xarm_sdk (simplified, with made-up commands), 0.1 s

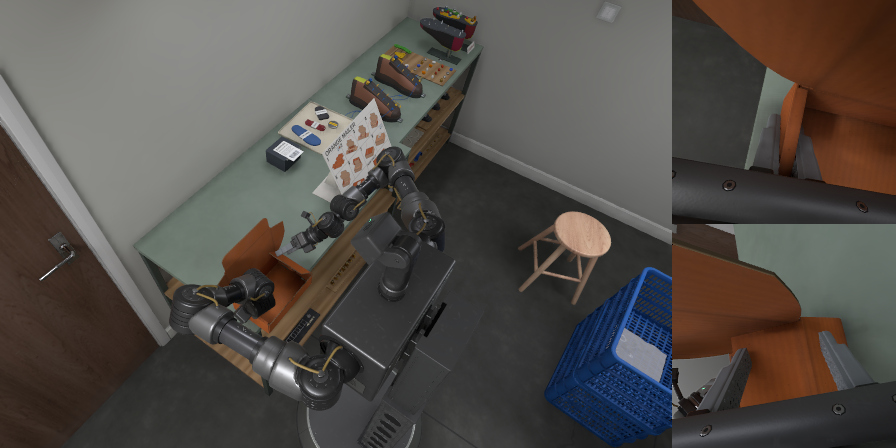R 501 -121 108, 53 61 -59, 1 -70 -71, 69. L 501 120 30, 50 1 -86, 3 -100 1, 9. Base. Camera -88 520 1443, 31 -52 -80, -81 -58 6
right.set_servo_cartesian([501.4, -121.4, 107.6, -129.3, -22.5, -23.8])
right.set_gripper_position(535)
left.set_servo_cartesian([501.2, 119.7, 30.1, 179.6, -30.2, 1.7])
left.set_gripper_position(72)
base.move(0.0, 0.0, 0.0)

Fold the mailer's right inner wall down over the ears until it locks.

right.set_servo_cartesian([502.5, -107.5, 97.1, -137.3, -25.1, -20.5])
right.set_gripper_position(539)
left.set_servo_cartesian([506.8, 120.5, 23.7, 179.8, -32.0, 2.0])
left.set_gripper_position(53)
base.move(0.1, 0.0, 0.0)
